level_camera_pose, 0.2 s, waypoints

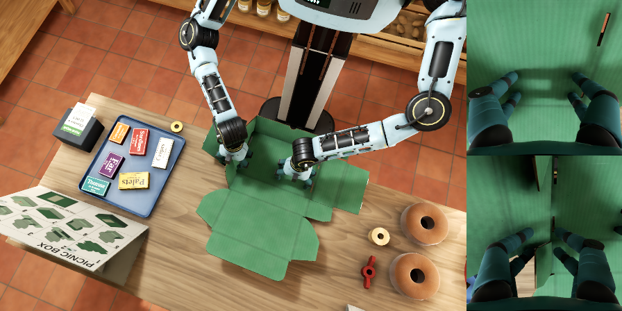R -31 1043 372, 0 100 0, 93 0 -37, 30, tips 19 -23 131, 19 23 131, -19 23 131, -19 -23 131. L 166 1084 319, -1 100 -2, 94 0 -35, 81, tips 19 49 131, 19 -48 131, -19 -48 131, -19 48 131. Base. Camera 1960, -3 94 35, 100 3 0
R492761343500600500593500463030t500500500i500500500m500500500r500500500 L541771330499600498594500465081t500500500i500500500m500500500r500500500 B500500500

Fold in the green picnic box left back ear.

R493761342500600500593500463023t500505500i500495500m500495500r500505500 L542774330498600496594500465078t500498501i500501500m500501500
